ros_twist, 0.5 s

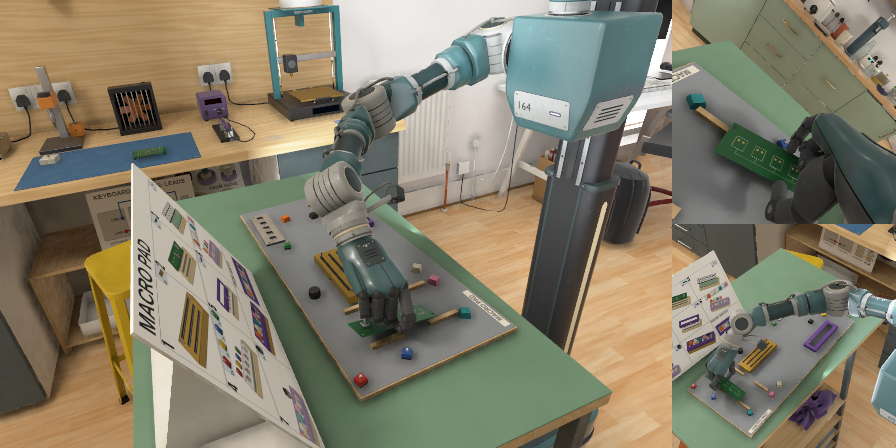R 574 198 35, 1 13 -99, -5 99 13, 22, tips 16 21 106, 17 72 107, 6 45 65, -10 42 58, -21 41 53. Base. Camera 847 636 501, -36 -80 -49, -90 44 -6

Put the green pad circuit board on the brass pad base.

twist: {linear: {x: 0.000, y: -0.063, z: 0.052}, angular: {x: -0.05, y: 0.01, z: -0.54}}
gripper: {position: 0.007}
thumb: {thumb_x: 0.000, thumb_y: 0.000, thumb_z: 0.000}
index: {index_x: 0.000, index_y: 0.000, index_z: 0.000}
middle: {middle_x: 0.000, middle_y: 0.000, middle_z: 0.000}
ring: {ring_x: 0.000, ring_y: 0.000, ring_z: 0.000}
little: {little_x: 0.000, little_y: 0.000, little_z: 0.000}
cmd_vel: {linear: {x: 0.000, y: 0.000}, angular: {z: 0.000}}
